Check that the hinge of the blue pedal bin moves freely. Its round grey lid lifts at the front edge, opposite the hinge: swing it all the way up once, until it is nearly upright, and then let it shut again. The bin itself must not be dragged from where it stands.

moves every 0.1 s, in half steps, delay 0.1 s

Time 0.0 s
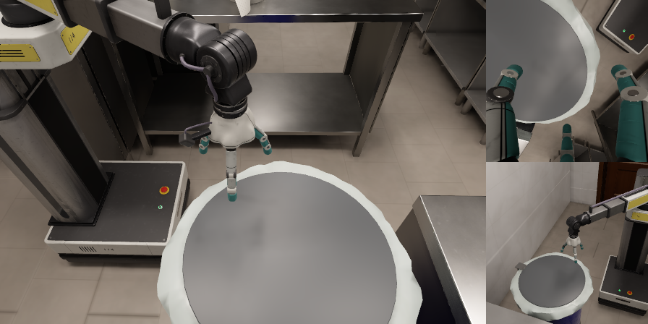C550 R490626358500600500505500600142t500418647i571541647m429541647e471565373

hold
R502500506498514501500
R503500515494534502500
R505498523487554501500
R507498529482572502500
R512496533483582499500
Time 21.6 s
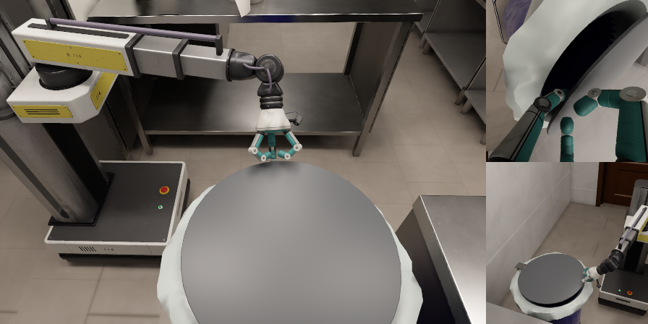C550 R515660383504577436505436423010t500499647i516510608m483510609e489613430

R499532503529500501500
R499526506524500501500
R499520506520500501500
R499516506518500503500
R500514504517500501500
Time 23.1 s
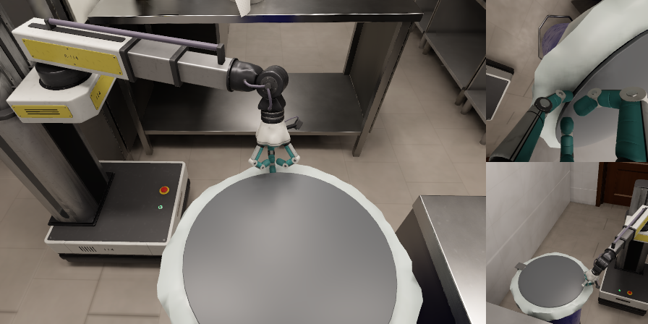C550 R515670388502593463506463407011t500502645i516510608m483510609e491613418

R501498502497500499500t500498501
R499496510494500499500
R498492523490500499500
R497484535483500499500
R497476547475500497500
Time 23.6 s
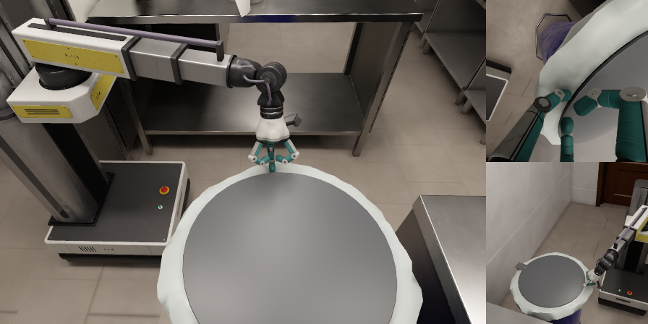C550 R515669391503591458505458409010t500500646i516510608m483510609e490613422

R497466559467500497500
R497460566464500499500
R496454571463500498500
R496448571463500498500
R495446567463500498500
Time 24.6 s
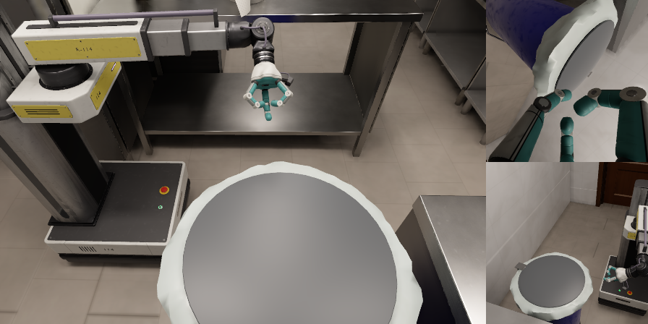C550 R513646419504554416503416446010t500500646i516510608m483510609e486613469

hold
hold
Ri500500501
Rt500488505i503501512m497502511
Rt500461509i518510531m483510531
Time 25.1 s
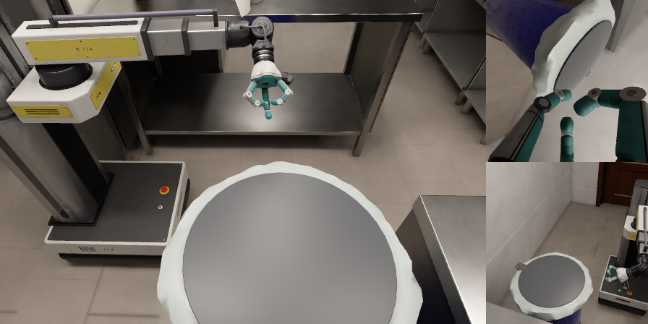C550 R513646419505553416503415447010t500500647i516510609m483510609e486613470

Rt500435505i540523538m460523538
Rt500438498i549528526m452528526
Rt500453491i536521510m464520510
Ri521512499m479512499
hold
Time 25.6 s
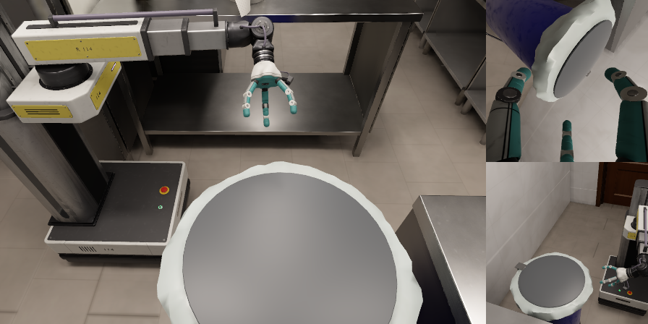C550 R513646419505553416503416447140t500422648i567539648m433539648e486613470

hold
hold
hold
hold
hold
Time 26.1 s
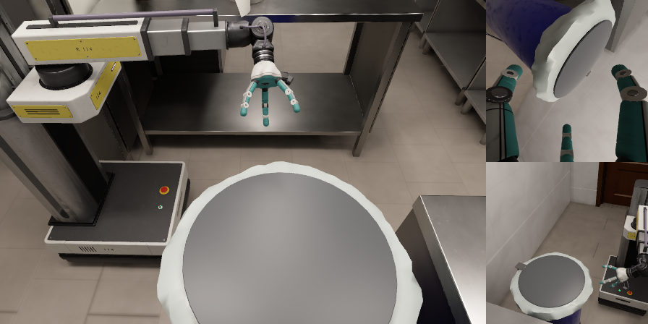C550 R513646419505553416503416447142t500418646i571541647m429541647e486613470

hold
hold
hold
hold
hold
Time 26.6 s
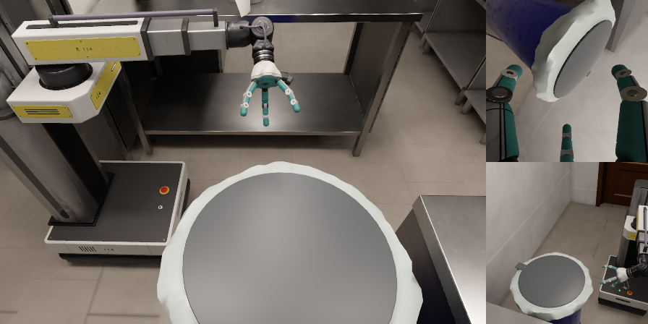C550 R513646419505553416503416447142t500418646i571541647m429541647e486613470

hold
hold
hold
hold
hold
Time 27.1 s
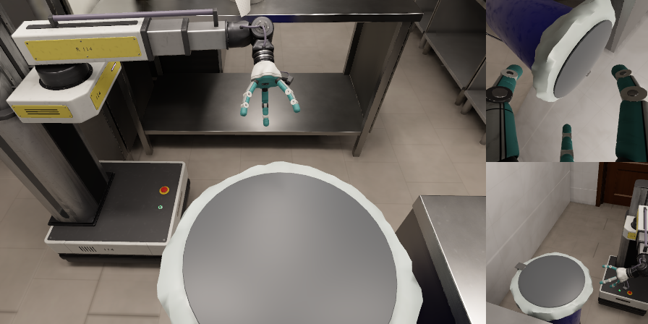C550 R513646419505553416503416447142t500418646i571541647m429541647e486613470

done
